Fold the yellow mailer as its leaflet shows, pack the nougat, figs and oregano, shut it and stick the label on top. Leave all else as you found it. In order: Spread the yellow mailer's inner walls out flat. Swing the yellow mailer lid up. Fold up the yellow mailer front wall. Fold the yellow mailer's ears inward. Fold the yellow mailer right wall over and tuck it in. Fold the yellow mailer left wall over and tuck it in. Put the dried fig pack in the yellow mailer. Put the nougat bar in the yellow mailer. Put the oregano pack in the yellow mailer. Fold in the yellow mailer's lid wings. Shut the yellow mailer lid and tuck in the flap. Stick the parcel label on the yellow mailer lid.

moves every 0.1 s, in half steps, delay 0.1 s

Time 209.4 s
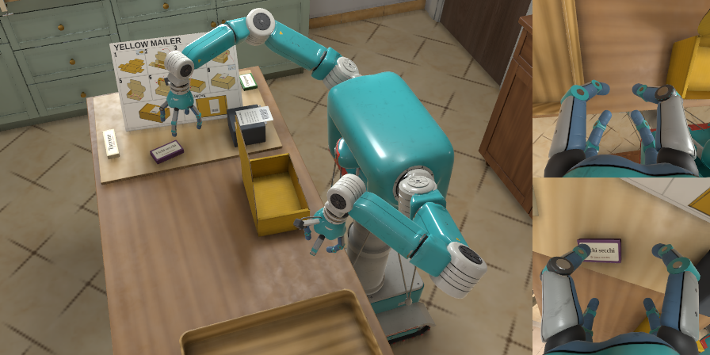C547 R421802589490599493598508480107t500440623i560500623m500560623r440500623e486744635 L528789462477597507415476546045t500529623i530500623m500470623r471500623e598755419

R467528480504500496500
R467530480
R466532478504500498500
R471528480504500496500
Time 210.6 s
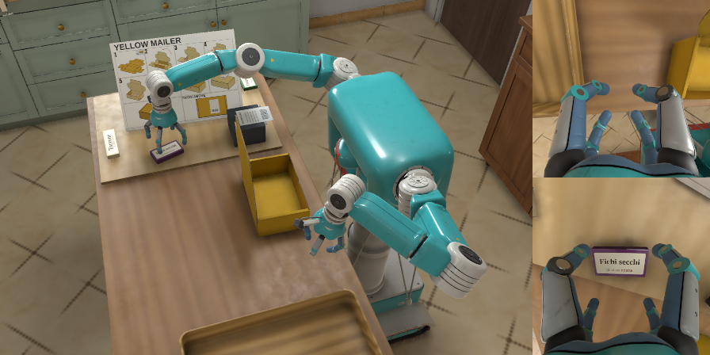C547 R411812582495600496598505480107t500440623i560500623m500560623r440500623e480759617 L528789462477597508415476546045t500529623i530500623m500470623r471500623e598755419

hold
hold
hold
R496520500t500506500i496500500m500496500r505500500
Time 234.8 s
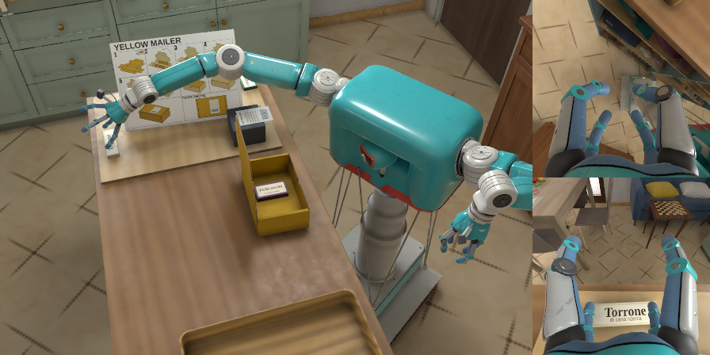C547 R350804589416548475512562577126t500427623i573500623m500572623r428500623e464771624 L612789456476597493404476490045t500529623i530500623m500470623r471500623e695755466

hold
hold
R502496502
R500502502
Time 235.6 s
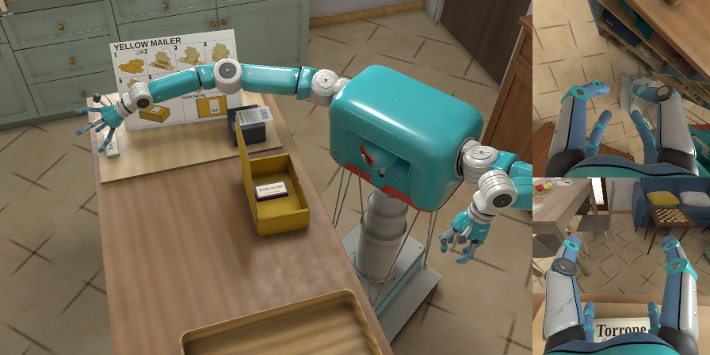C547 R347809589415545473510563577126t500427623i573500623m500572623r428500623e463777621 L612789456476597493403476490045t500529623i530500623m500470623r471500623e695755466

R518510493
R535502490502500498500
R544500491502500494500e514436529
R546504491502502494500e514446525
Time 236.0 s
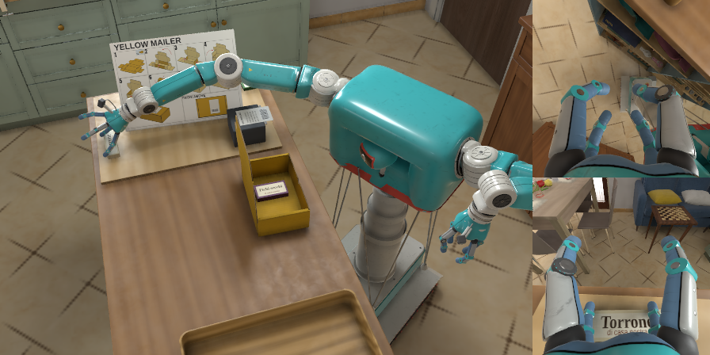C547 R352812587416546473509563577126t500427623i573500623m500571624r429500624e464774624 L612789456476597493403476490045t500529623i530500623m500470623r471500623e695755466

R545504489500502494500e514464531
R539500489500500496500
R524498494m500502499
R510498495500500498500
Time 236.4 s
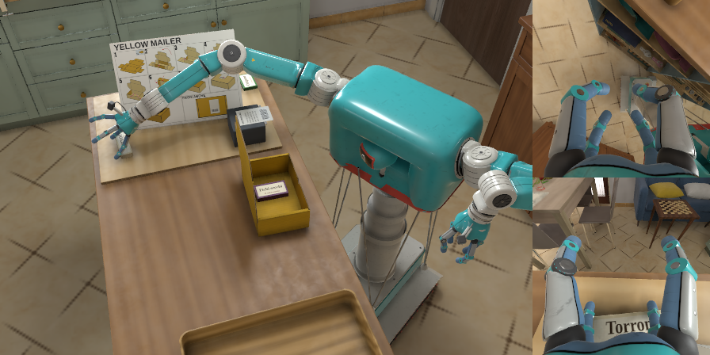C547 R360812584417549473511561578126t500427623i573500623m500570624r428500623e467764631 L612789456476597493403476490045t500529623i530500623m500470623r471500623e695755466

hold
Rm500504498
R500498504m500505498
R491498513500504498500
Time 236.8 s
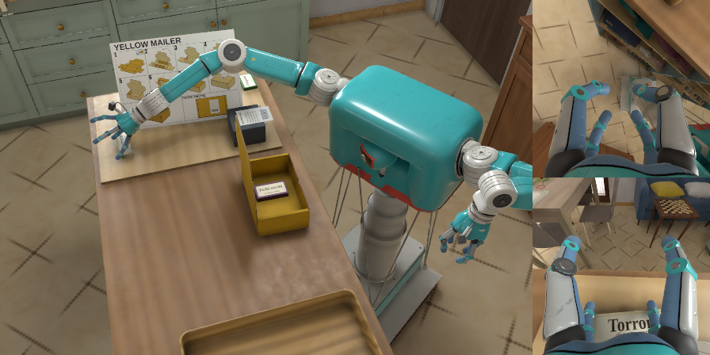C547 R361812584418550473511561578126t500427623i573500623m500570624r428500623e467764631 L612789456476597493404476490045t500529623i530500623m500470623r471500623e695755466

R487500519500510494500m500506498
R507502514501520492500
R530502506501528490500m500507497
R546498499501524490500
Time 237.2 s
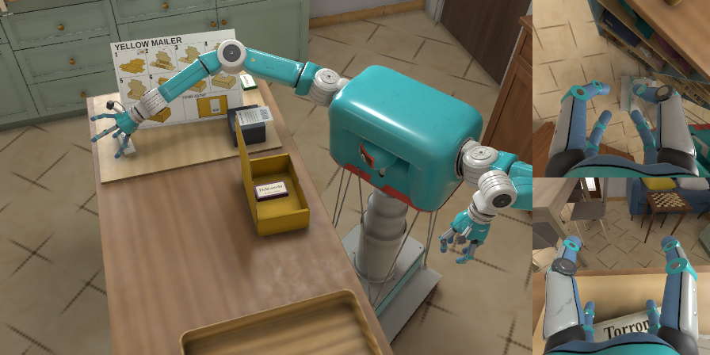C547 R362813587418555485525559577126t500427623i573500623m500568625r428500623e467763630 L612789456476597493404476490045t500529623i530500623m500470623r471500623e695755466

R552498497501516490500m500509496e511476517
R556500496499508490500m500510496
R558498494499504490500
R556498494501502490500m500508496
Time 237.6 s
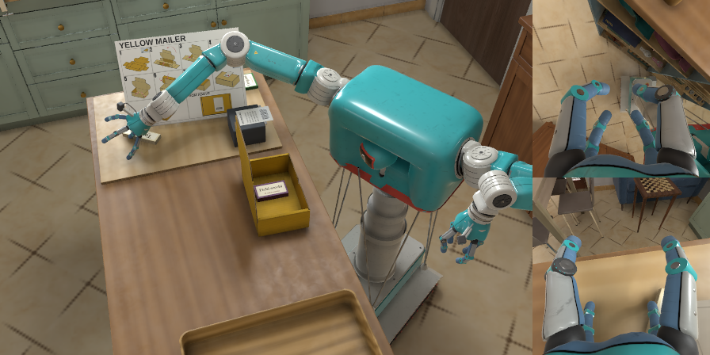C547 R374814586421561491535556575126t500427623i573500623m500575622r428500623e470759635 L612789456476597493403476490045t500529623i530500623m500470623r471500623e695755466

R552498495501502492500
R532498496500502494500
R510496499m500501499
Rm500499500
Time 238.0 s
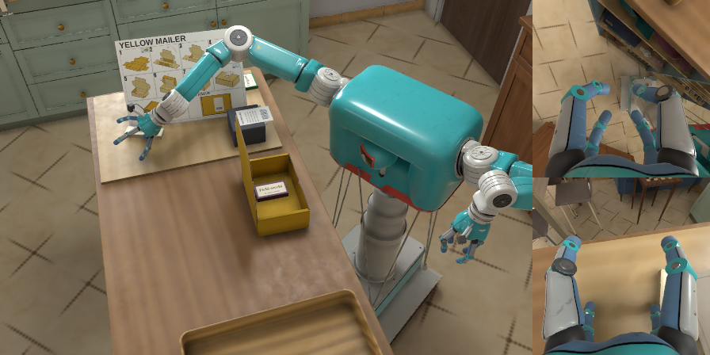C547 R381814585424564492538555575126t500427623i573500623m500577620r428500623e471758639 L612789456476597493403476490045t500529623i530500623m500470623r471500623e695755466

Rm500498501
R502492500t500505500i495500500m500492502r503500499
R504474496t500513500i488500500m500483502r511500499
R506454496502498498500t500512500i488500500m500484502r511500500
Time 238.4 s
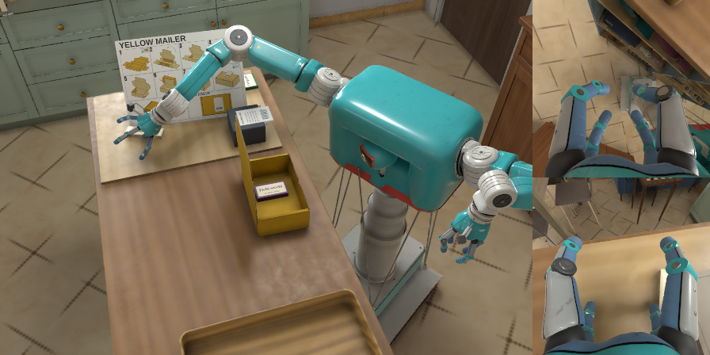C547 R381811585424564492538555574123t500433623i567500624m500569622r433500623e472757639 L612789456476597493403476490045t500529623i530500623m500470623r471500623e695755466

R510458505513488491500t500510500i489500500m500486501r511500500
R511474517527476482500t500506500i489500500m500487500r512500500
R512490529536464474500t500505500i489500500m500488500r512500500
R514498533542456467500t500504500i490500500m500495500r510500500
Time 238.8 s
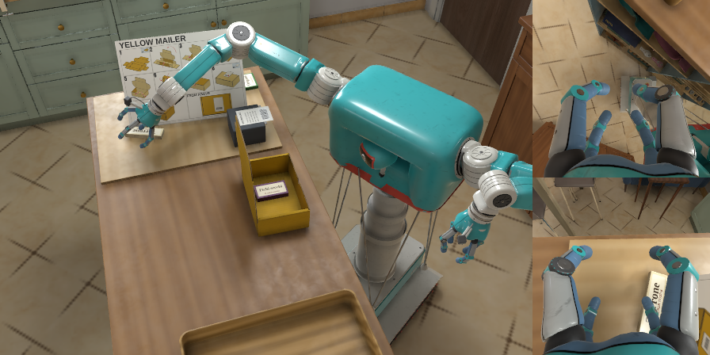C547 R384806588434575493530535589094t500444623i553500623m500552623r447500623e473756641 L612789456476597493404476490045t500529623i530500623m500470623r471500623e695755466

R514500535542450467500t500505500i496500500m500495500r505500500
R512500535538446467500t500507500i497500500r503500500
R512504533532448468500t500500501i494500500m500493500r506500500
R512508529526452470500t500511499i477500496m500477496r523500496
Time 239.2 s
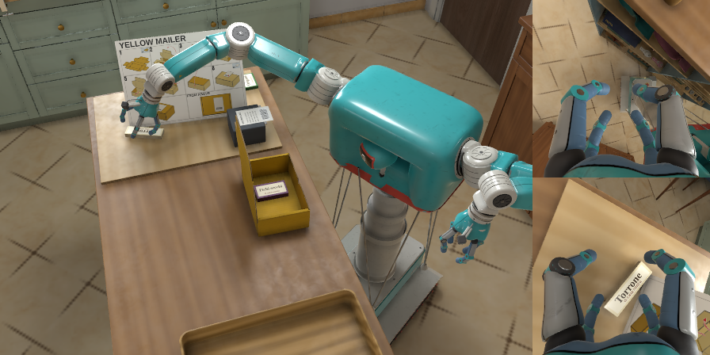C547 R387807596457590496498504600083t500450623i547500623m500547623r453500623e472756638 L612789456476597493404476490045t500529623i530500623m500470623r471500623e695755466

R510508527520454473500t500503500i500500499m500501500r499500500
R510508527518454473500i506500500m500506500r494500500
R510508527516454473500m500511501
R510508527514454473500r495500500
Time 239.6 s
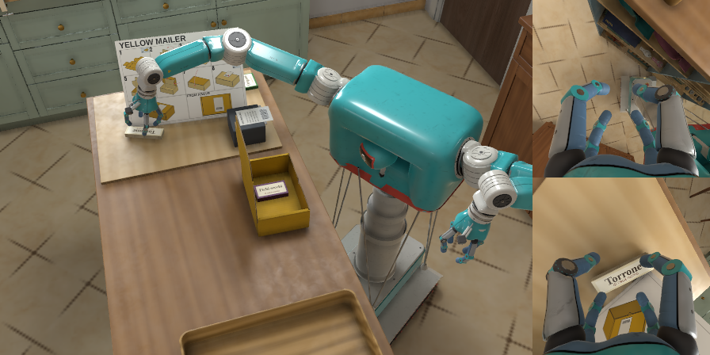C547 R389810601475597497467494594077t500454623i543500623m500544623r456500623e470757633 L612789456476597493404476490045t500529623i530500623m500470623r471500623e695755466

R508510528510454473500
R508508526508456475500
R507504516505472486500
hold
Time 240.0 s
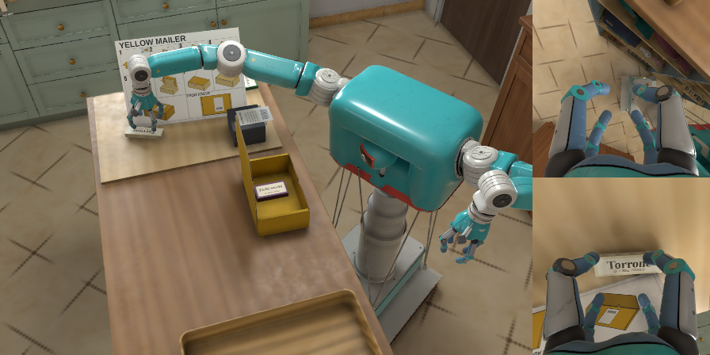C547 R392813606494600500437497578080t500453623i547500623m500546623r454500623e466763623 L612789456476597493403476490045t500529623i530500623m500470623r471500623e695755466

hold
hold
R500528502502500500500t500504499i496500500m500496500r504500500
R502556502t500505500i495500500m500495500r505500500
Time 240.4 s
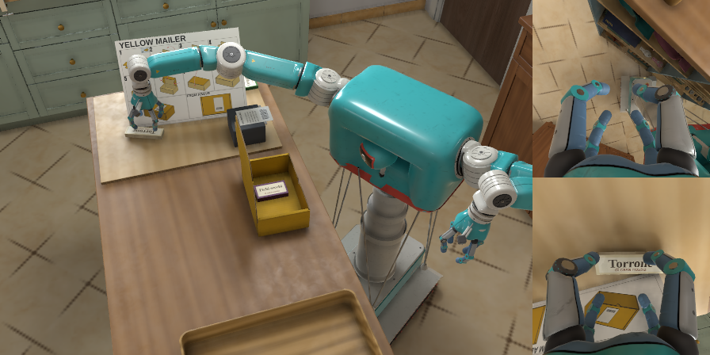C547 R392813606494600500437497577080t500453623i547500623m500546623r454500623e466763623 L612789456476597493404476490045t500529623i530500623m500470623r471500623e695755466

R502556502t500505500i495500500m500495500r505500500
R500542502t500505500i495500500m500495500r505500500e496510500
R500522500t500505500i495500500m500495500r505500500
Rt500500499i495500500m500495500r505500500
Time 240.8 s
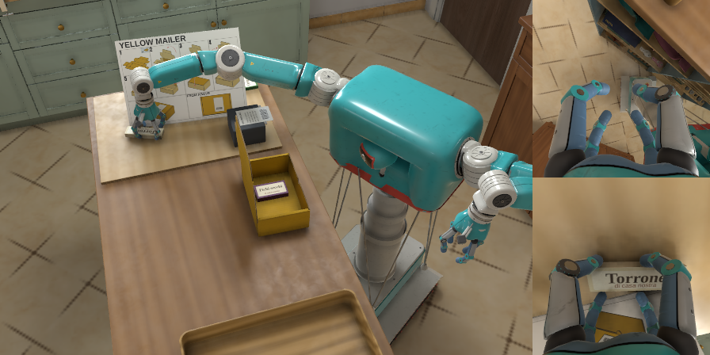C547 R392825606495600501437496577066t500460623i540500623m500539623r460500623e465766624 L612789456476597493404476490045t500529623i530500623m500470623r471500623e695755466

Rt500498500i495500500m500495500r505500500
Ri495500500m500495500r505500500
Ri501500500m500495500r505500500
Ri501500500m500495500r502500500
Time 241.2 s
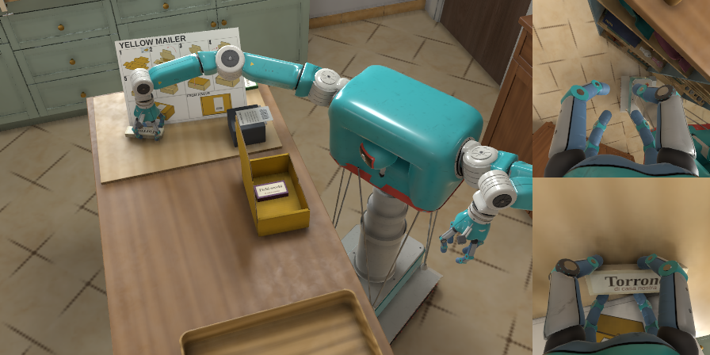C547 R392825606495600501437496577063t500459623i538500623m500535623r465500623e465766624 L612789456476597493403476490045t500529623i530500623m500470623r471500623e695755466

Rt500505500i492500499m500494499r507500499
Rt500511498i483500496m500487496r514500496
Rt500515496i477500493m500481493r520500493
R502492500
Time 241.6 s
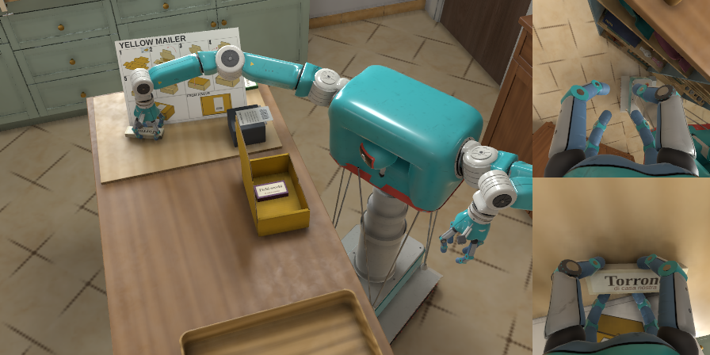C547 R392825606495600501436496577057t500463623i537500623m500532623r468500623e465766624 L612789456476597493403476490045t500529623i530500623m500470623r471500623e695755466

R504470498m500482494
R508448493t500511498
R525442490
R548448493500496500500
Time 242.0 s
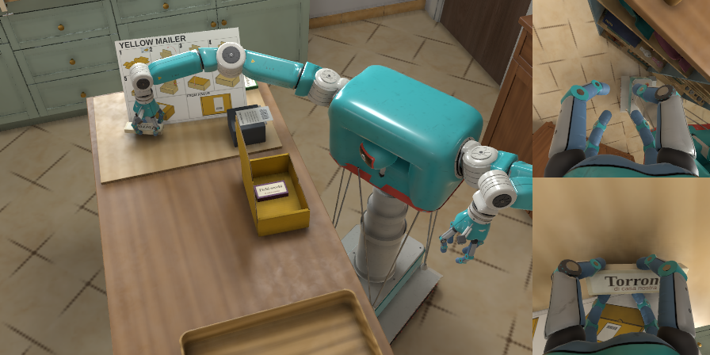C547 R394817605495600501437496577055t500463623i536500623m500532622r469500622e467761627 L612789456476597493403476490045t500529623i530500623m500470623r471500623e695755466

R572458495500492500500
R588466494500492500500
R596468494500492500500
R602468493500490500500
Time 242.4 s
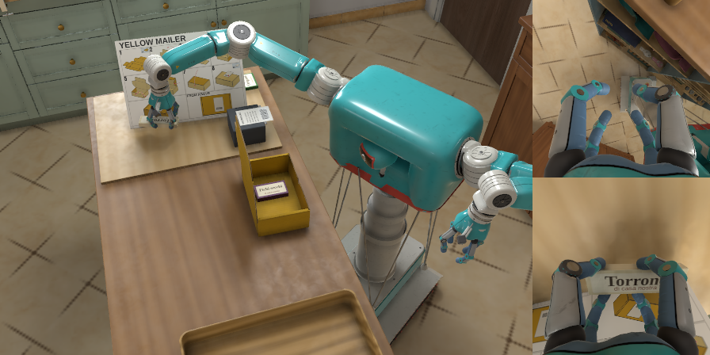C547 R412808604494600501432495573055t500463623i536500623m500532622r468500622e475756646 L612789456476597493403476490045t500529623i530500623m500470623r471500623e695755466

R604466493500488500500
R606466493500488500500
R606468493500490500500
R604470495500490498500
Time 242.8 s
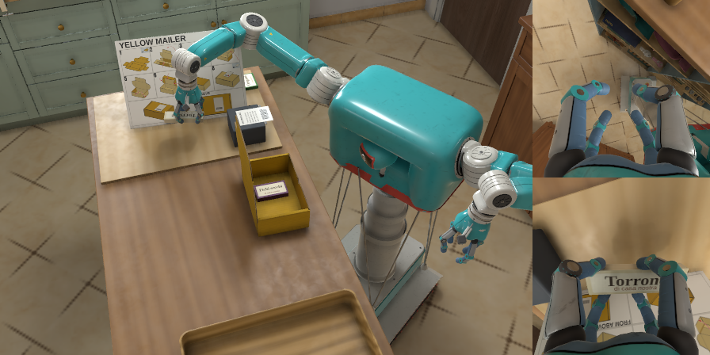C547 R432802603493600500427494568055t500463623i536500623m500532622r469500622e482758657 L612789456476597493403476490045t500529623i530500623m500470623r471500623e695755466

R604478501500490498500
R607488507500492498500e531530542
R609492509500492498500e529534538
R609494509500490498500t500511497i479501494r517501494
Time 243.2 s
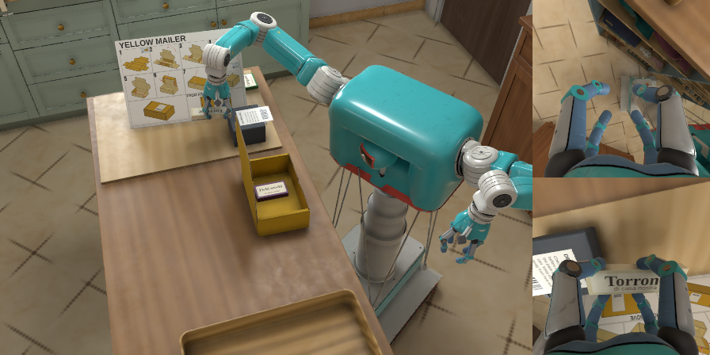C547 R458799604492600500422494563055t500463623i536500623m500532622r469500622e490765669 L612789456476597493403476490045t500529623i530500623m500470623r471500623e695755466

R609494509500490498500i479501494r517501494
R607494507500490498500i479501494r517501494
R597496486502492498500i479501493r517501494
R582498461502494496500i479502493r517502494
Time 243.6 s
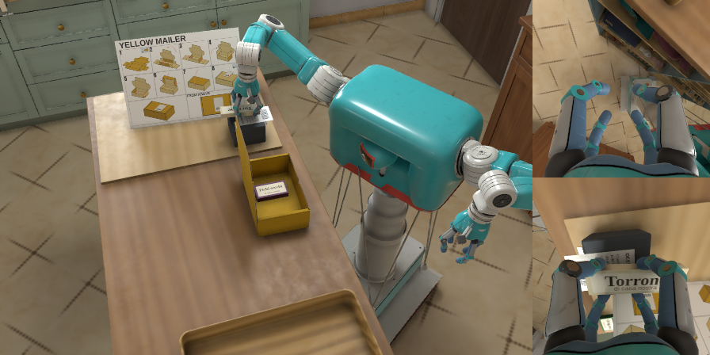C547 R481798604492600499418494557055t500463623i536500623m500532622r468500622e494768673 L612789456476597493403476490045t500529623i530500623m500470623r471500623e695755466

R555498458500496496500i479502493r517502494 L500498498
R528498470500498498500i479502494r517502494
R517498479500498498500i479502494r517502494e479492479
R515498481i479502494r517502494e472510476
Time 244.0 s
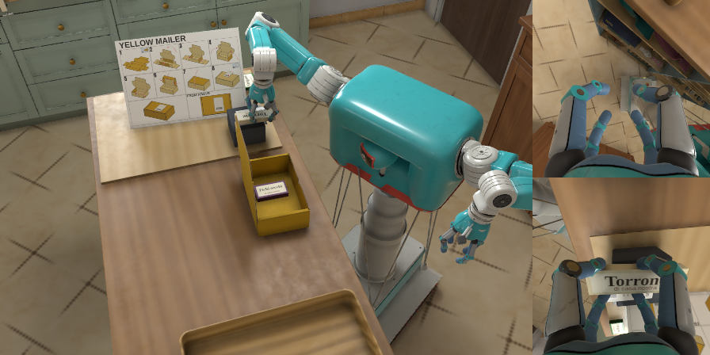C547 R489798597493600499417494555055t500463623i536500623m500532622r468500622e491764669 L612789456476597493404476490045t500529623i530500623m500470623r471500623e695755466

R513498479498498498500i479502494r517502494e474512476
R513498481i479502493r517502494e478508477
R515498483500498500500i479502493r517502494e480500477
R515496483i479502493r517502494e487488479
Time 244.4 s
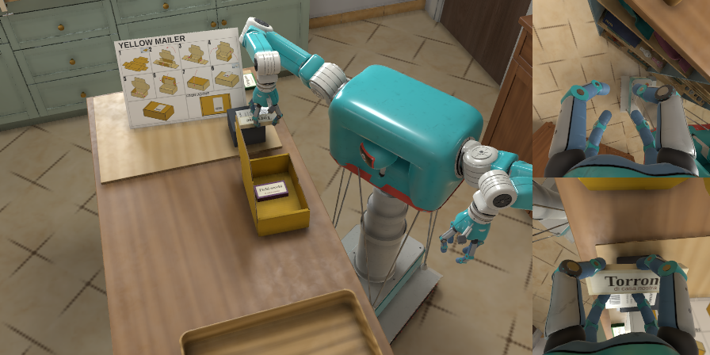C547 R493799593493600499416495555055t500463623i536500623m500532622r468500622e484765662 L612789456476597493404476490045t500529623i530500623m500470623r471500623e695755466

R513496481500498500500i479502494r517502494
R516496473i479502494r517502494
R528498444i479502493r517502494
R536502415i479503493r517503494
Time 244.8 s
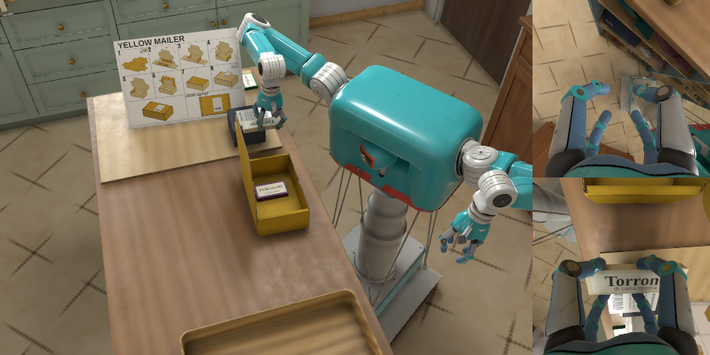C547 R497799585493600499416495554055t500463623i536500623m500532622r468500622e483752656 L612789456476597493404476490045t500529623i530500623m500470623r471500623e695755466

R532502402i479503493r517503494e503376394
R523500396i479503493r517503494e494414380
R519502397i479503494r517503494e488450377
R519502393i479503494r517503494e492466376
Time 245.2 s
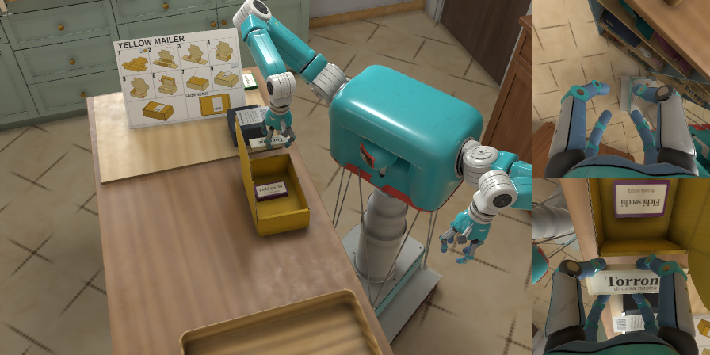C547 R503800562493600500416494554055t500463623i536500623m500532622r468500622e483730630 L612789456476597493403476490045t500529623i530500623m500470623r471500623e695755466

R519502393i479503493r517503494e504470381
R517502395i479503493r517503494
R513504395i479503493r517503494
R511506393i479503493r517503494
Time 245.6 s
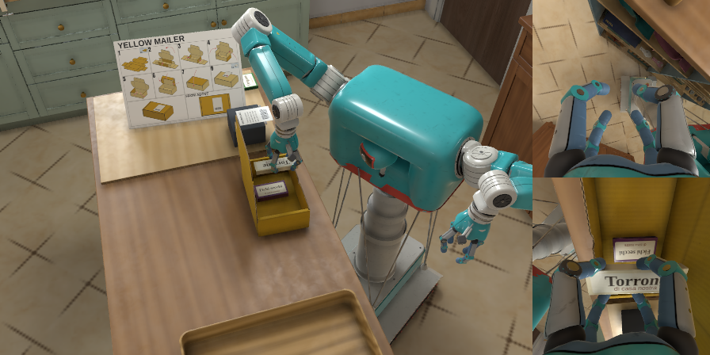C547 R507802538494600500416495554055t500463623i536500623m500532622r468500622e485726604 L612789456476597493404476490045t500529623i530500623m500470623r471500623e695755466

R509506395498498502500i479503493r517503494
R508504409i479503493r517503494
R505500450498500500500i479503493r517503494
R501498488i479503493r517503494
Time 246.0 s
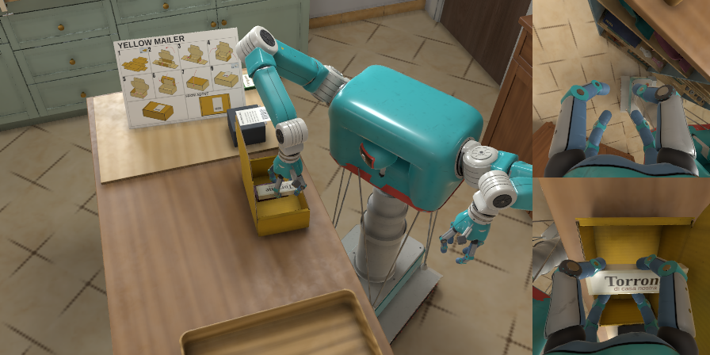C547 R509803520493600499415495553055t500463623i536500623m500532622r468500622e488727588 L612789456476597493404476490045t500529623i530500623m500470623r471500623e695755466

Ri479503493r517503494e506494500
Ri479504493r517504494
Ri479504493r517504494
R500506502i479504493r517504494
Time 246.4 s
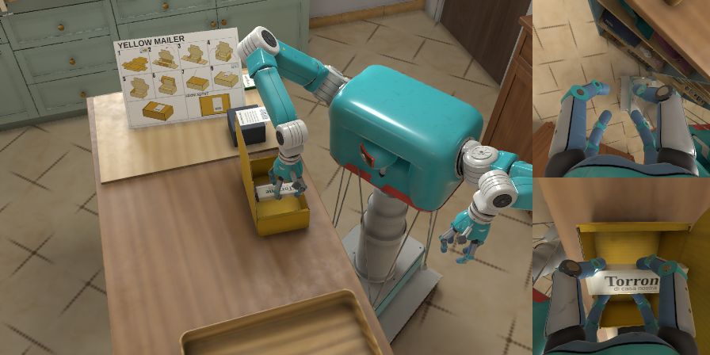C547 R509803520493600499415495553055t500463623i536500623m500532622r468500622e489727586 L612789456476597493404476490045t500529623i530500623m500470623r471500623e695755466

R496528500500500498500i479504493r517504494
R494552500i479504493r517504494
R494564500500500498500i479504493r517504494
R498564502i479504493r517504494
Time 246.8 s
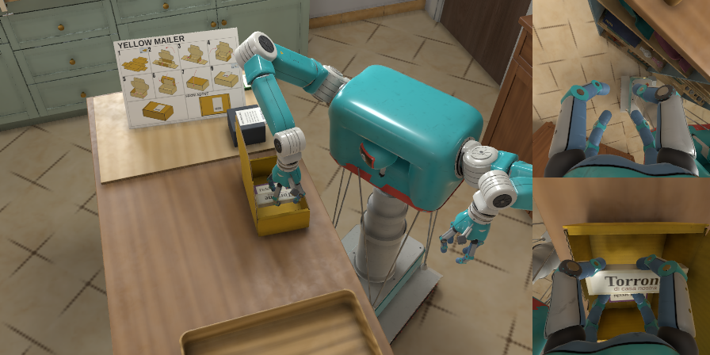C547 R507814520495600499415496553055t500463623i536500623m500532622r468500622e486731583 L612789456476597493403476490045t500529623i530500623m500470623r471500623e695755466

R502560502i479504493r517504494
R502550500i479504493m500482494r517504494e500518476
R500540502i479504493r517504494e503512480
R500528502i479504493r517504494
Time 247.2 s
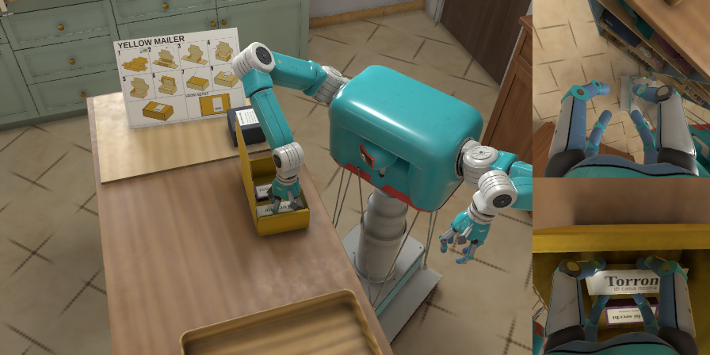C547 R507826520495600499415496553055t500463623i536500623m500532622r468500622e486735578 L612789456476597493404476490045t500529623i530500623m500470623r471500623e695755466

R500512502500500500500t500510497i479504493r517504494
Ri479504493r517504494
Ri479504494r517504494
Ri479504494r517504495
Rt500507499i486503497m500488497r511503497
Rt500502500i497501500m500497500r503501500
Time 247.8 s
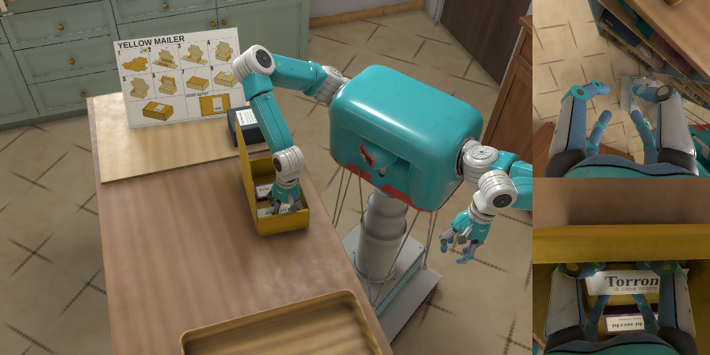C547 R507828520495600499415496553055t500463622i536500623m500532622r469500622e486736578 L612789456476597493404476490045t500529623i530500623m500470623r471500623e695755466

Rt500499500i501500500m500501500r499500500
Rt500498500i502500500m500502500r498500500
Rt500497500i503500500m500503500r497500500
Rt500495500i504500500m500506500r494500500
Rt500495500i505500500m500509500r491500500
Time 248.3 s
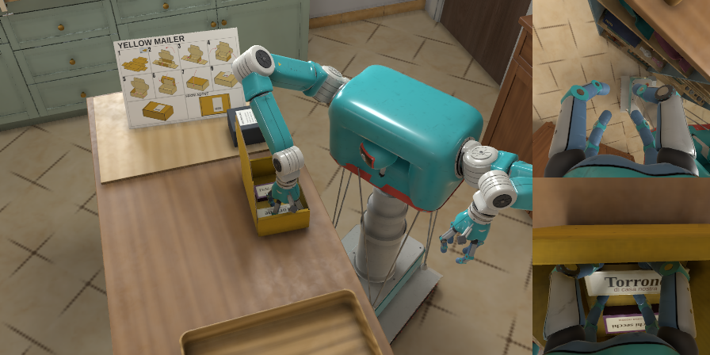C547 R507828520495600499415496553063t500460622i540500623m500536623r465500622e486736578 L612789456476597493403476490045t500529623i530500623m500470623r471500623e695755466

Rt500494500i503500500r490500500
Rm500504500r490500500
Rt500496501r492500501
Rt500500501r495500501
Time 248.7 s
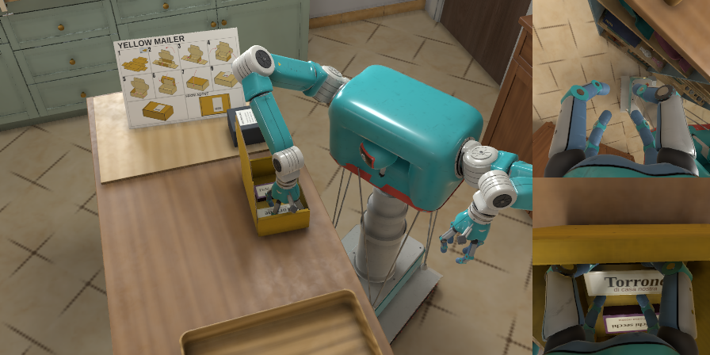C547 R507828520495600499415496553075t500454623i543500623m500542623r455500623e485736578 L612789456476597493404476490045t500529623i530500623m500470623r471500623e695755466

Rt500504500i496500500m500496500r504500500
Rt500510499i487500499m500488499r515500499
Rt500516497i478500495m500479495r524500495
R500496500t500515497i480500495m500480495r522500495
R500492500t500494501i508500501m500509501r491500501
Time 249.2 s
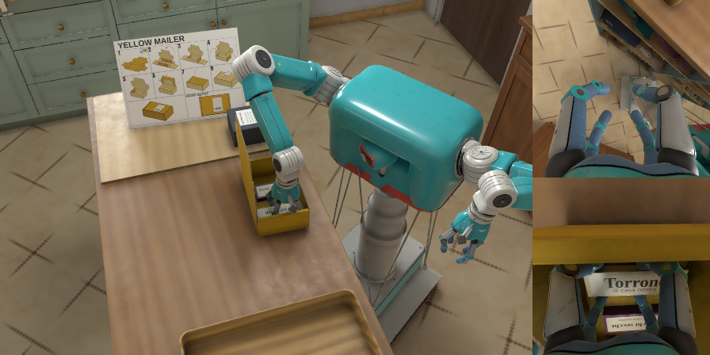C547 R507828520495600499415496553057t500464622i535500622m500534622r467500622e485736578 L612789456476597493403476490045t500529623i530500623m500470623r471500623e695755466

R500482500t500492502i510500501m500512502r488500502
R498460500t500491502i511500501m500513502r486500502
R498440500t500496500i505500500m500506500r493500500
R500424500t500500499i501500500m500500499r499500500
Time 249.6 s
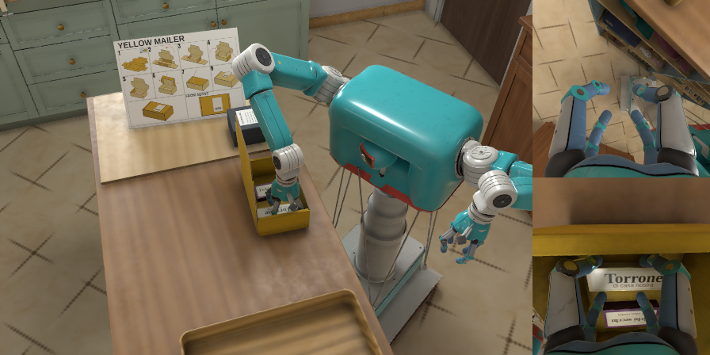C547 R507822520495600499415496553076t500456624i544500623m500545624r455500624e486733581 L612789456476597493403476490045t500529623i530500623m500470623r471500623e695755466

R500416504i498500500r502500500
R499416512t500502500m500498500
R498424528500500504500r502500500e511468543
R496438556499500508500e508466564
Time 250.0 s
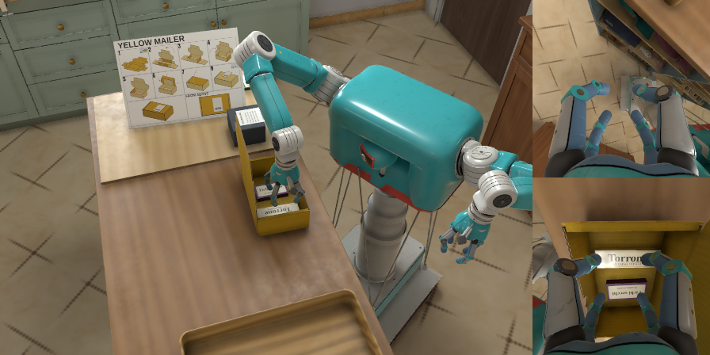C547 R506805521495600499415496553073t500457623i543500623m500543623r456500623e487727589 L612789456476597493403476490045t500529623i530500623m500470623r471500623e695755466

R497454568499500508500
R497476542
R499494512
hold
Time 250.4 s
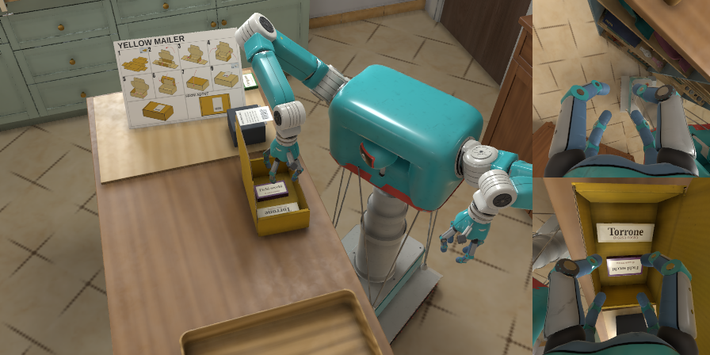C547 R505797532490600498415493553072t500458623i543500623m500543623r457500623e487724599 L612789456476597493404476490045t500529623i530500623m500470623r471500623e695755466

hold
B500500499
B498500492
B495500479
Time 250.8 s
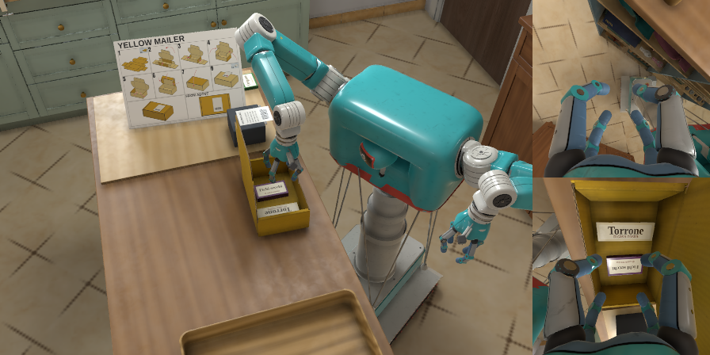C547 R505797532490600498416493553072t500458623i543500623m500543623r457500623e488724600 L612789456476597493403476490045t500529623i530500623m500470623r471500623e695755466

B493500464
L500496504 B490499453
R498498502 B488498443
B486497433
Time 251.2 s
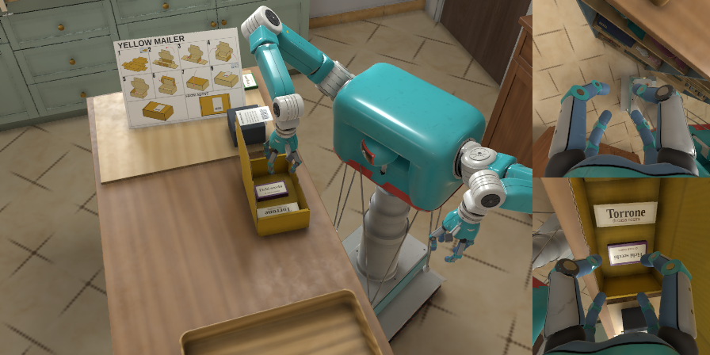C547 R505797544490600499422493562072t500458623i543500623m500543623r457500623e495724616 L603789457476597496403476500045t500529623i530500623m500470623r471500623e684755457

B485496425
L500498500 B484494418
B484493412
R500498502 B484491408
